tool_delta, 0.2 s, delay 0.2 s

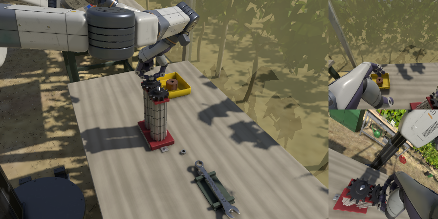R -38 454 761, 0 100 0, -99 0 -14, 5, tips 18 32 106, 19 60 108, 6 45 63, -10 43 56, -22 42 51. L -87 385 961, 36 82 -45, -78 0 -62, 69, tips 15 -5 124, 24 -89 126, 6 -89 125, -10 -40 66, -21 -39 59. Base. Camera 677, 1 61 79, 100 -1 0

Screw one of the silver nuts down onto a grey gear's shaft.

R500499501500500523495t500507497i501491496m500500500r500499500l500500500 L500500500500500500499t500500500i500500500m500499500r500500500l500500499 B500500500
